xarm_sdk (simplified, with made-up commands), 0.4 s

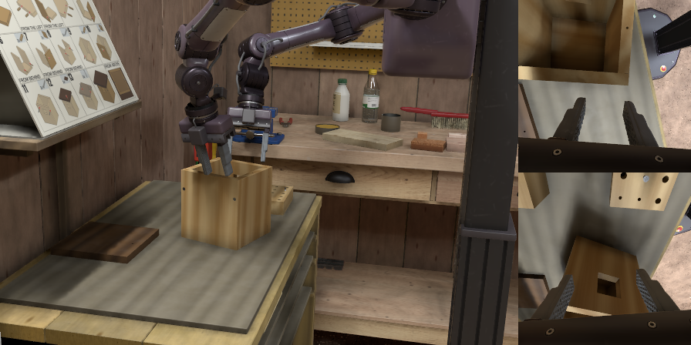R 476 -103 174, -4 40 -92, -98 -20 -4, 75. L 470 152 204, -19 -21 -96, -95 30 12, 45. Base. Camera 19 1569 595, 24 -94 -26, -97 -25 2
right.set_servo_cartesian([475.8, -102.7, 173.6, -177.3, 23.3, -77.6])
right.set_gripper_position(582)
left.set_servo_cartesian([469.8, 152.5, 204.0, 173.1, -15.0, -105.8])
left.set_gripper_position(348)
base.move(0.0, 0.0, 0.0)

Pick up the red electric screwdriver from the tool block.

right.set_servo_cartesian([509.7, -120.3, 233.7, -172.6, 18.9, -52.6])
right.set_gripper_position(537)
left.set_servo_cartesian([424.3, 91.0, 218.7, 179.1, -2.8, -107.3])
left.set_gripper_position(345)
base.move(0.1, 0.0, 0.0)
